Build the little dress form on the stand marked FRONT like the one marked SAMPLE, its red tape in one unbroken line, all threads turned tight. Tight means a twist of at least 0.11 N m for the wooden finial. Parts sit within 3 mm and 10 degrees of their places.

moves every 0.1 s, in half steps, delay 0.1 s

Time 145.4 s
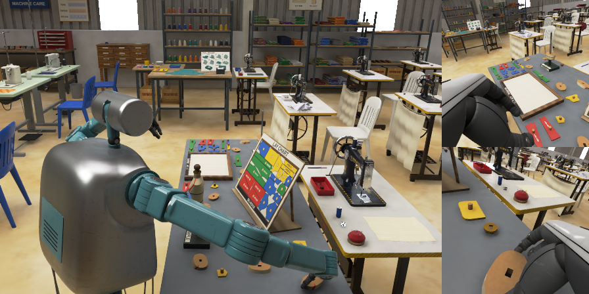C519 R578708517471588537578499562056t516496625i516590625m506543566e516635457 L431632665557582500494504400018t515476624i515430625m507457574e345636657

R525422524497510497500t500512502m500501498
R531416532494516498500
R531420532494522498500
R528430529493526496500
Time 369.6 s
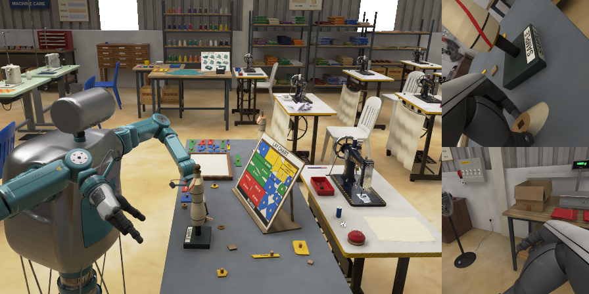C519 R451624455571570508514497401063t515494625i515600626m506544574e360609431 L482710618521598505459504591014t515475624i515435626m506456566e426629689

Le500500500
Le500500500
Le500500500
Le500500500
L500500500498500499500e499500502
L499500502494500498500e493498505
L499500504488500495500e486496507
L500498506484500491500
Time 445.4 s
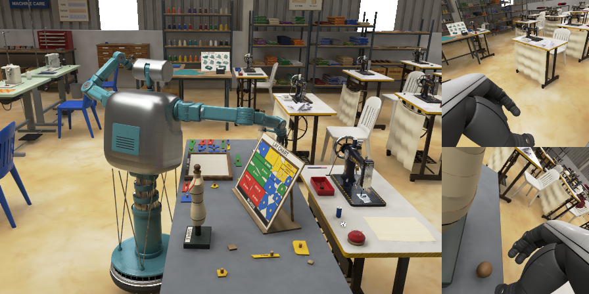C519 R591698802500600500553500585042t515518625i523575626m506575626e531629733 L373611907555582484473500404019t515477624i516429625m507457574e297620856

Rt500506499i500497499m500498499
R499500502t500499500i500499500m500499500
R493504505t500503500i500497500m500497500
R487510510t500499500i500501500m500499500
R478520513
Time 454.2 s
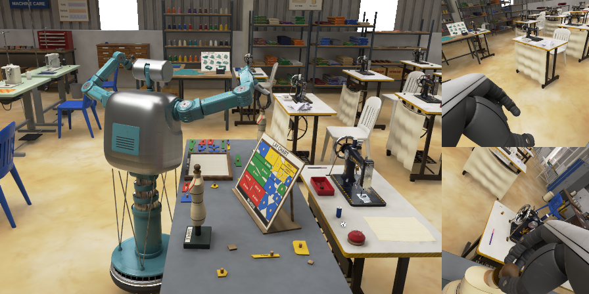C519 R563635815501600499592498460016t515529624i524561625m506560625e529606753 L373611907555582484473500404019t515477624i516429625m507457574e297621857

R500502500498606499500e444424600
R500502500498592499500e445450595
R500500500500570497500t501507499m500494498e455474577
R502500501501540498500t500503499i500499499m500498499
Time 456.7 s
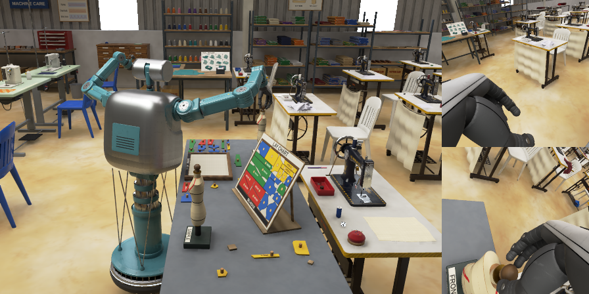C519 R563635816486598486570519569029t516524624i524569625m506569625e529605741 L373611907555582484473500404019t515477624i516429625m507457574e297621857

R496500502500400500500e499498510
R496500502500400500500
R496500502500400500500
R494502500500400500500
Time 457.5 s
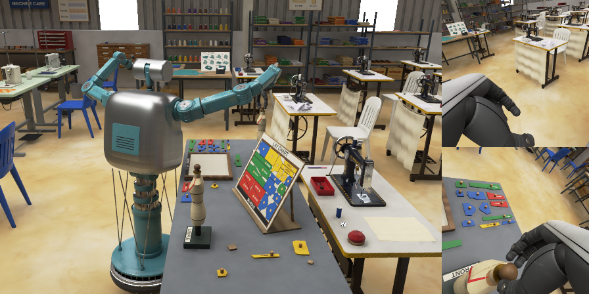C519 R562635815512598486440518578028t515525624i524568625m506568625e528604755 L373611907555582484473500404019t515477624i516429625m507457574e297621857

R498500499498464499500i500495500m500496500
Ri500496500m500496500
Rt500502500i499500500m501500500
Rt500506499i499498499m500499499
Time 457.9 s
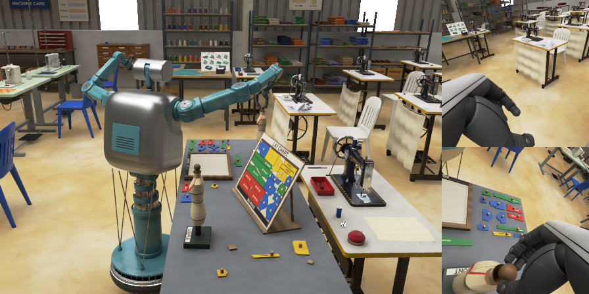C519 R562635815515598489424519562023t515524624i524562625m506563625e527604764 L373611907555582484473500404019t515477624i516429625m507457574e297621857

Rt500501500i500499500m500499500
Ri501500500m500500501
R500500500500516500500t500504500i500499500m500499500
R502500501500540500500
R504500501500570500500t501506499i499498499e512498439
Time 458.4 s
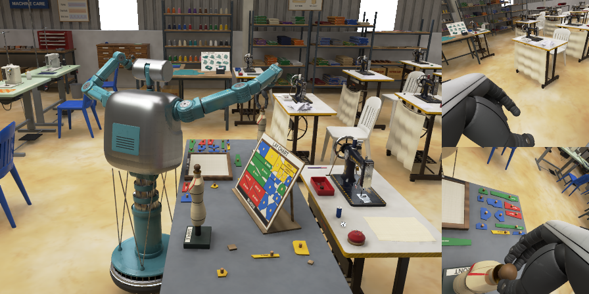C519 R562635815514598487430519568021t515525624i524561625m506562625e527604762 L373611907555582484473500404019t515477624i516429625m507457574e297621857

R505500504500594500500
R504500501500606500500t502505499i500497499m500499499
R504500501500610500500t502506498i500497499m500498499
R504500501503610500500t502507498e500504445
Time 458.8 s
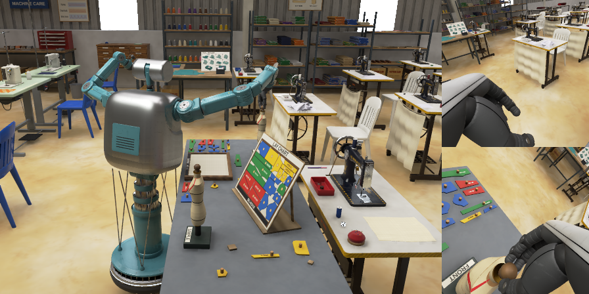C519 R563635815502598480489520597020t514527624i524561625m506561624e529604749 L373611907555582484473500404019t515477624i516429625m507457574e297621857

R504500501503610500500t502508498i499496499
R504498498501610498500t503509498i499496499m500498499
R504498498500610500500
R504498498500610500500e494478508
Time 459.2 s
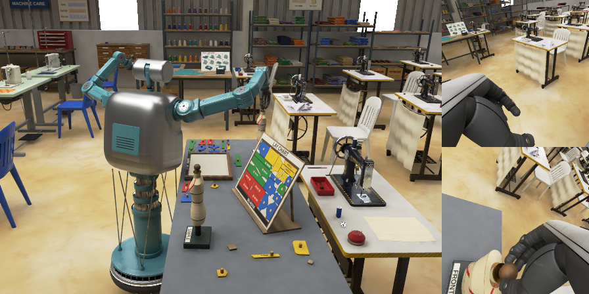C519 R563635815488598485562520576018t513527623i524561625m506561624e529605740 L373611907555582484473500404019t515477624i516429625m507457574e297621857

R503498497498610499500m500498500
R503498497500610497500
R503500497500610497500
R501498496498610499500e487468555
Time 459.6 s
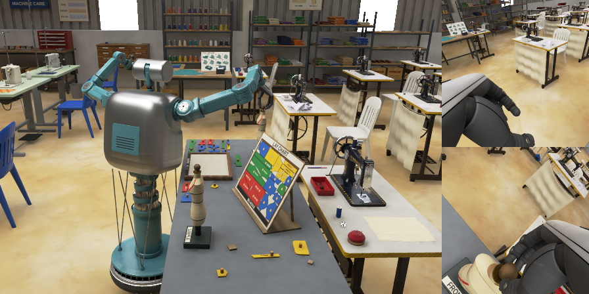C519 R563635815481598499598519508018t513527624i524561625m506560624e528601744 L373611907555582484473500404019t515477624i516429625m507457574e297621857

R500498497499612502500
R500498497500612500500
R497500497498610499500t505509498i499496499e484484571
R497500497497610500500
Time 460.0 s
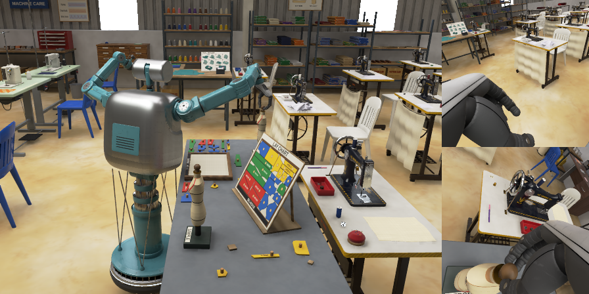C519 R563635814485598514574520435018t513527624i524561625m506560624e525596755 L373611907555582484473500404019t515477624i516429625m507457574e297621857

R496500499497610500500e471482575
R496500499499592502500e467476567
R498498499500570500500t504508499e472480552
R500498500500540500500t501503500i500498500m500499500
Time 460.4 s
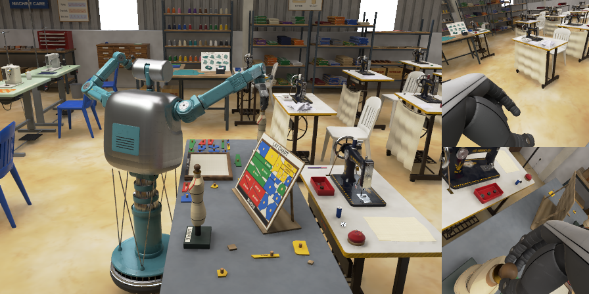C519 R562635814497598519513519403018t514527624i523561625m506560624e520592769 L373612907555582484473500404019t515477624i516429625m507457574e297621857

Rt499500500i500501500m500501500
Rt500499500
Rt501498500i500502500m500502500
Rt501498500i500502500m500502500
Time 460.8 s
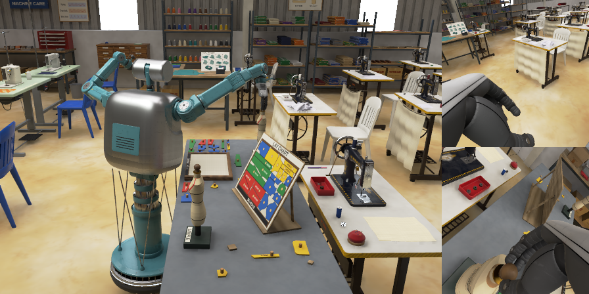C519 R562635814500598519502519402022t513525624i523563625m506562624e518591773 L373611907555582484473500404019t515477624i516429625m507457574e297621857

Ri500502500m500502500
R500500500500498500500
R502500501500482500500i500504500m500504500
R503500500500458500500t501501500m500505500
R503500500500430500500i500503500m500504501e517498452
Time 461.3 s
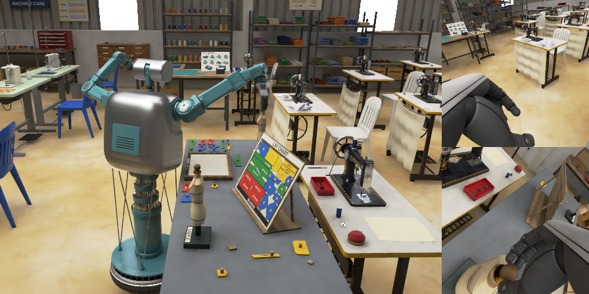C519 R563635814498598519511519402027t514524624i523566625m506565624e519591773 L373611907555582484473500404019t515477624i516429625m507457574e297621857

R504500501500406500500
R506500502500394500500i500501500
R505500504500392500500e522518427
R503500505500392500500
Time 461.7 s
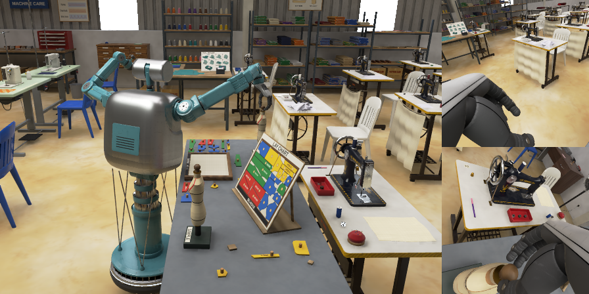C519 R563635814486598513571519432029t515525624i523568625m506568625e522591760 L373611907555582484473500404019t515477624i516429625m507457574e297621857

R503500505502392501500e523538436
R500500506502390501500
R500500506500390500500
R499500504500392500500
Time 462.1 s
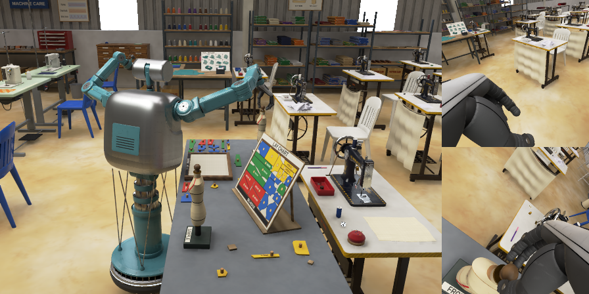C519 R563635815481598499598519504029t515525624i523569625m506568625e527598747 L373611907555582484473500404019t515477624i516429625m507457574e297621857

R499500504500392500500
R496500505500390500500
R496500505499390502500
R496502502499392502500
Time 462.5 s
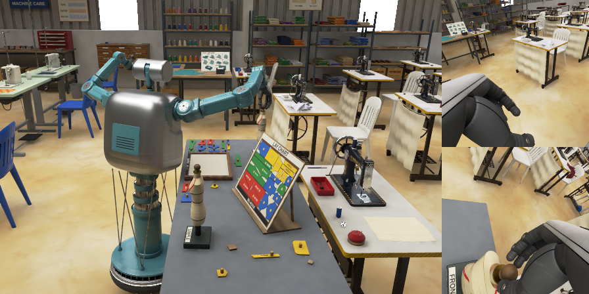C519 R563635815488598486566519573029t515525624i523569625m506568625e529604740 L373611907555582484473500404019t515477624i516429625m507457574e297621857

R496502502500390500500
R496500502502390501500
R494500500500390500500e498490551
R493500499500390500500
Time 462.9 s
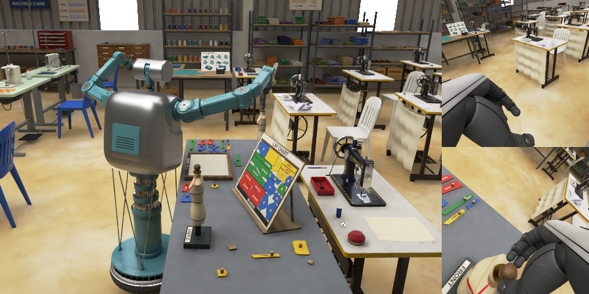C519 R562635815501598481494519598029t515525624i523569625m506568625e529606744 L373611907555582484473500404019t515477624i516429625m507457574e297621857

R494500498500392500500t500501500i500499500m500498500
R496500499500408500500t500504500i500496500m500495500e486486578
R496500499498430499500m500495500
R498500499498460499500t500499500i500496500m500495500
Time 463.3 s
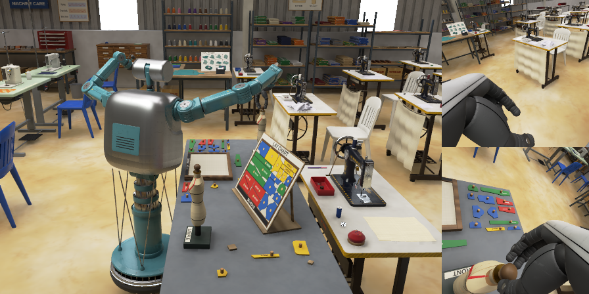C519 R562635815513598487431518570025t515526624i523566625m506565625e528604759 L373611907555582484473500404019t515477624i516429625m507457574e297621857

Ri500496500
R500500500t500502500i500501500m500499500
R500500500498500499500t500507499i500500499m500499499
Rt501511498i500498499m500497498
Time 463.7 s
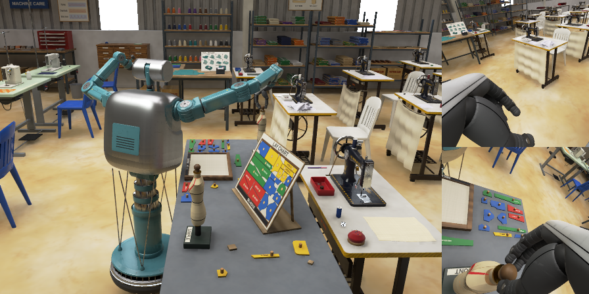C519 R562635815515598488423519561023t515525624i523564625m506562625e527603764 L373611907555582484473500404019t515477624i516429625m507457574e297621857

R500500500t501512497
Ri500497500m500497499
R499500502500518500500
R500500503500542500500
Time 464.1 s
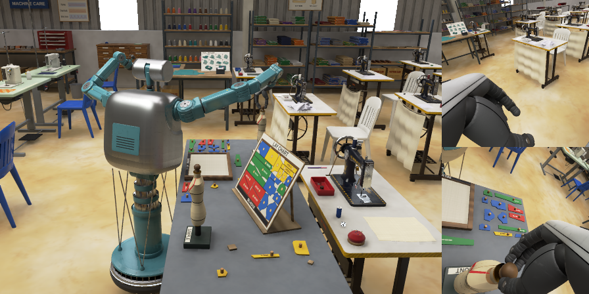C519 R562635815515598488424519562018t515528624i524562625m507561624e526603764 L373611907555582484473500404019t515477624i516429625m507457574e297621857

R502498504500570500500
R503498503500594500500m499497499e510504420
R503500503501606498500i499498499
R503500503501610498500m500496499
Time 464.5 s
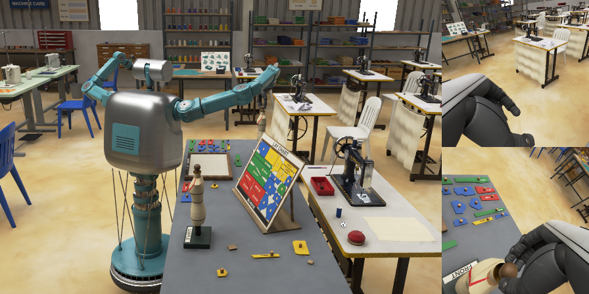C519 R562635815506598481469520593018t515528624i524562625m506561624e529604752 L373611907555582484473500404019t515477624i516429625m507457574e297621857

R506500502502610501500
R506500502502610501500e497498463
R506500500501610498500
R504500498501610498500
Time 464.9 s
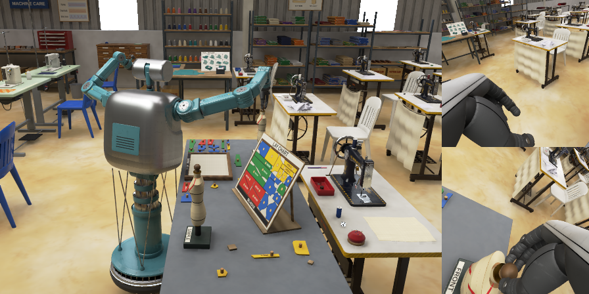C519 R563635815491598483545520587018t514528624i523561624m507560625e529605741 L373611907555582484473500404019t515477624i516429625m507457574e297621857

R504500498500610500500
R505500497500610500500
R504500495498610499500
R501500496497612500500
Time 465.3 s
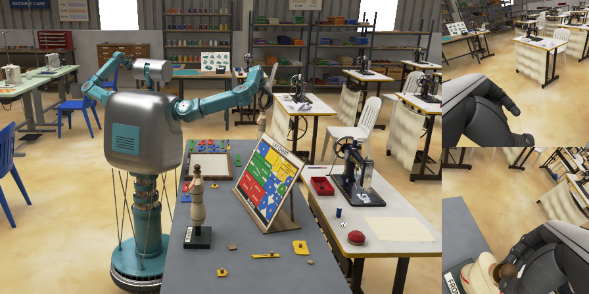C519 R563635815482598495594519529018t514528624i523561624m507560625e528603741 L373611907555582484473500404019t515477624i516429625m507457574e297621857

R501500496499612502500e489472556
R501500496500610500500t503510498e485468558
R500498494498610499500
R498498496497612500500
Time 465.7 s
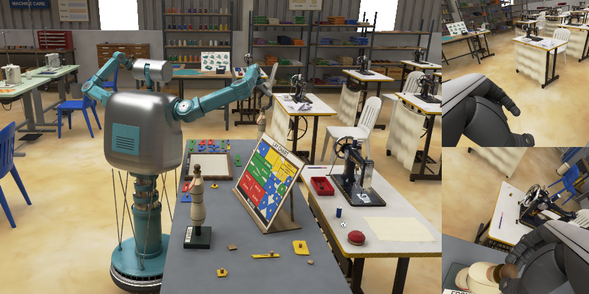C519 R563635814483598510586520453018t514528624i523561624m507560625e526598752 L373611907555582484473500404019t515477624i516429625m507457574e297621857

R497500497497612500500e478484573
R495500496499610502500e469472573
R497500497499592502500e467474564
R498498499497570500500t503508498e469482552
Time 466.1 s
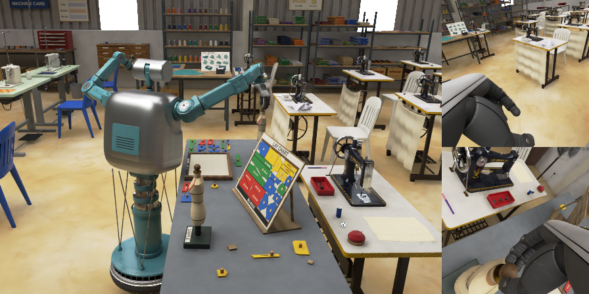C519 R562635814495598519527520406018t514528624i523562624m507560625e522593766 L373612907555582484473500404019t515477624i516429625m507457574e297621857

R498498499498540499500t501503500i500499500m500499500
Rt500499500i500501500m500501500
Rt500499500i500501500m500501500
Rt500499500i500502500m500502500
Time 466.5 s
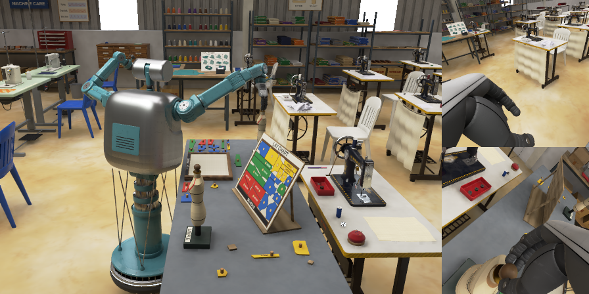C519 R562635814500598519504519402021t514526624i523562624m507561625e519591773 L373611907555582484473500404019t515477624i516429625m507457574e297621857

Rt500498500i500503500m500503500
Rt500498500m500503500
hold
Rt501500500i500501500m500504500
R502500501502482501500i500502501m500504500
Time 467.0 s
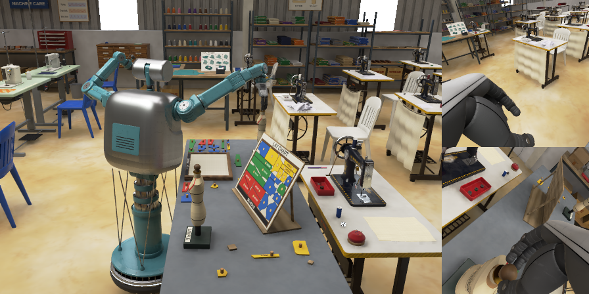C519 R562635814500598519504519402026t514524624i523565624m507565625e519591773 L373611907555582484473500404019t515477624i516429625m507457574e297621857

R503500500500458500500i500503501
R504500498500430500500e516496453
R504500501500406500500
R505500504500394500500
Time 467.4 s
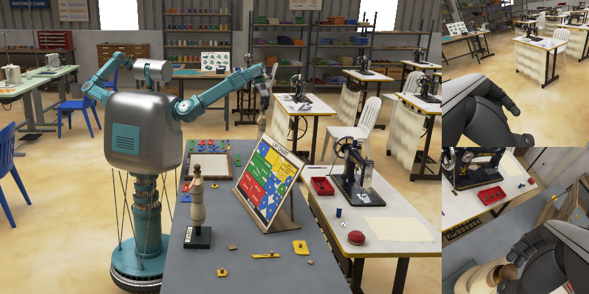C519 R563635814494598518531519407029t515524624i523568625m507568625e520590767 L373611907555582484473500404019t515477624i516429625m507457574e297621857

R503500505500392500500e526524430
R503500505502392501500
R503500505502392501500e523540436
R500500506500390500500
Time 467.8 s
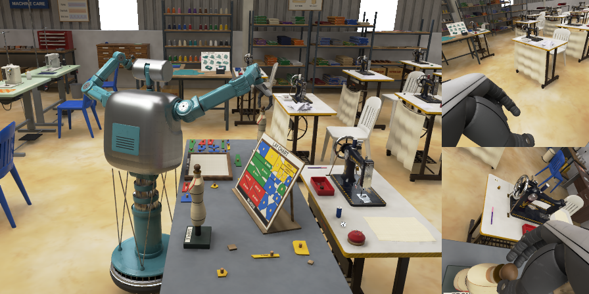C519 R563635814483598508588519456029t515524624i523568625m507569625e525594753 L373611907555582484473500404019t515477624i516429625m507457574e297621857

R500500506500390500500
R500500506500392500500
R499500504500392500500e506524465
R496502505499390502500
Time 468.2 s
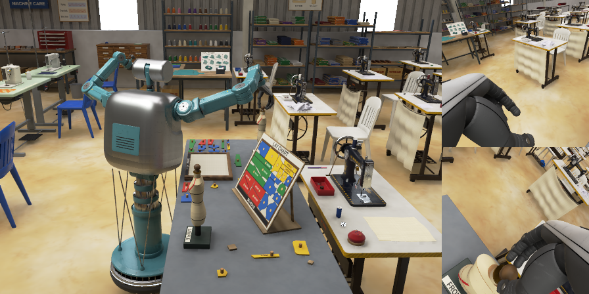C519 R563635815482598494592519533029t515524624i523568625m507569625e528602742 L373611907555582484473500404019t515477624i516429625m507457574e297621857

R495500503499390502500
R496502502500390500500
R496500502502390501500e502502520
R494500500500390500500
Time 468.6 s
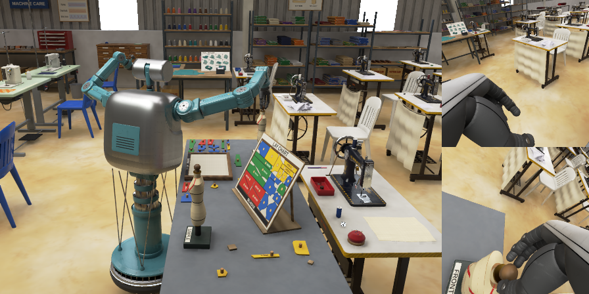C519 R563635815492598482540519589029t515524624i523568625m507569625e529605741 L373611907555582484473500404019t515477624i516429625m507457574e297621857

R494500500500392500500
R494502500500390500500
R496500499500392500500t500503500i501498500m500499500e488484579
R494500498500408500500t500506500i501495500m500495500
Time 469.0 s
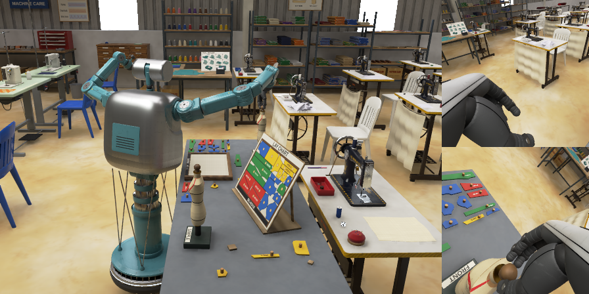C519 R562635815507598482464519591029t515524624i523568625m507569625e529604751 L373611907555582484473500404019t515477624i516429625m507457574e297621857

R497498497500430500500t500506500
R498500499498460499500t500501500i500495500m500495500
R499500502498484499500t500503499i499499500m499500500
Rt500507498i499498499m500499499
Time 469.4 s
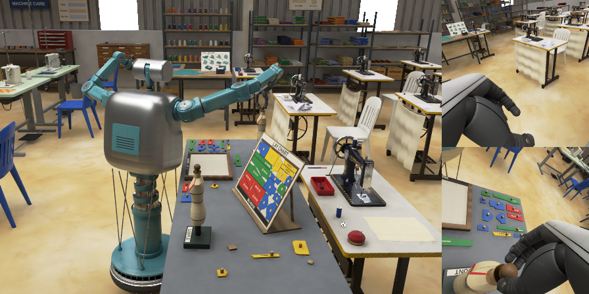C519 R562635815514598489423518562022t516526625i524563625m507564625e526603764 L373611907555582484473500404019t515477624i516429625m507457574e297621857

Rt500512497i499497499m500498499
R499500502498502499500t500513497m500497499
R500500503498518499500i500497499m500497499
R500498503500542500500
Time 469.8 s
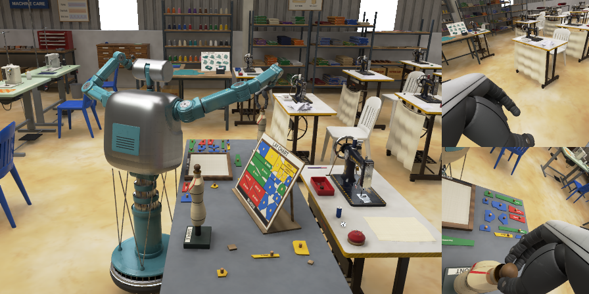C519 R562635815515598488423519560019t516527624i523562625m506562624e526603764 L373611907555582484473500404019t515477624i516429625m507457574e297621857

R502498504501570498500i500497499
R503500505501594498500t502512497e512500418
R505500504500608500500i499497499
R505500504500610500500
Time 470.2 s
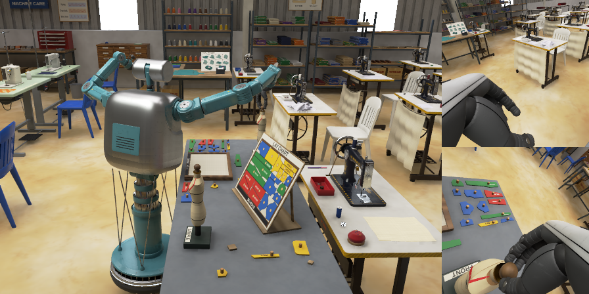C519 R562635815508598482458520589018t514528624i524561625m506561624e528603752 L373611907555582484473500404019t515477624i516429625m507457574e297621857

R505500504501610498500
R504500501501610498500t503511497e497498458
R504500501501610498500
R506500500501610498500
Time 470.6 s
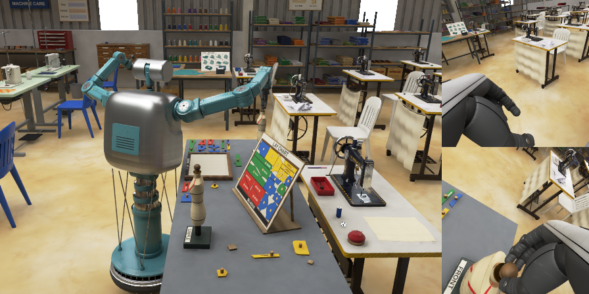C519 R563635815493598481535520592018t514528624i524561625m506561624e528604741 L373611907555582484473500404019t515477624i516429625m507457574e297621857

R506498500501610498500
R504498498500610500500t505511497
R504500498498610499500
R503500497498610499500
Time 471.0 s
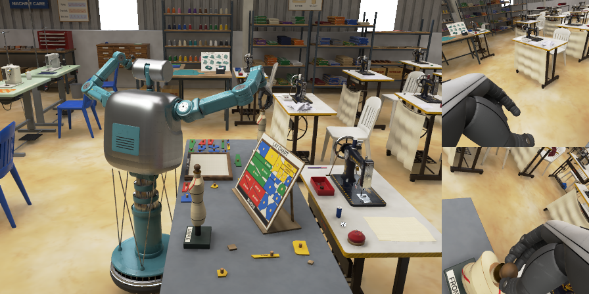C519 R563635815481598493590520539018t514528624i523561625m506561624e528601741 L373611907555582484473500404019t515477624i516429625m507457574e297621857

R503498497498612499500
R502498494498612499500
R501498496498610499500e486478566
R498500496498610499500
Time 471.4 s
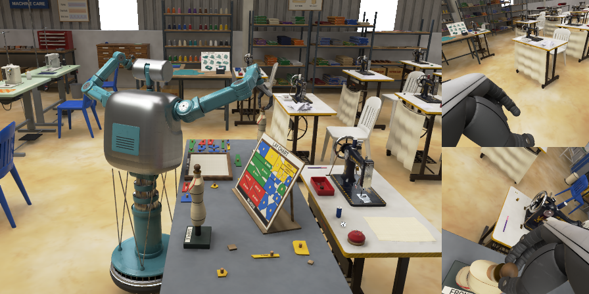C519 R563635814482598508590520462018t515529624i523562625m506562624e526597752 L373611907555582484473500404019t515477624i516429625m507457574e297621857

R498500496498610499500e482488571
R498500496497610500500e470480572
R498498496497594500500e468478565
R497498497498570499500t503509498e473482550
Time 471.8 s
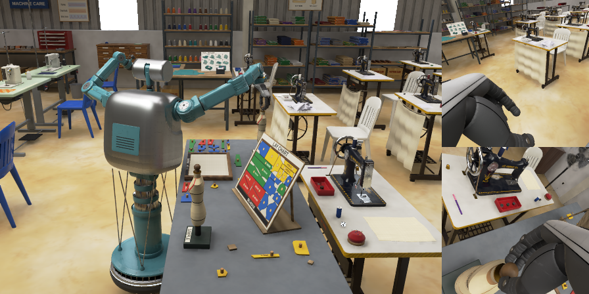C519 R562635814493598518536520409018t516529624i523562625m506562624e522593766 L373611907555582484473500404019t515477624i516429625m507457574e297621857

R500498497500540500500t501504500i500498500m500499500
Rt500499500i500501500m500501500
hold
Rt500499500i500502500m500502500
